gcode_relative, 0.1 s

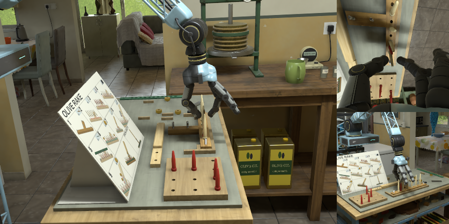R 879 -48 131, 11 0 -99, 99 2 11, 20, tips 0 -23 175, 30 107 170, 0 21 177, -30 107 171. Base. Camera 835 -1228 565, -6 94 -34, 100 5 -5

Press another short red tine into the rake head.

G91 G1 X1.0 Y-20.0 Z8.4 A0.0 B0.0 C0.0 S22.2
M100 (index) 0.0 4.0 -2.9
M100 (middle) 0.0 -0.5 1.0
M100 (ring) 0.0 2.3 -2.1
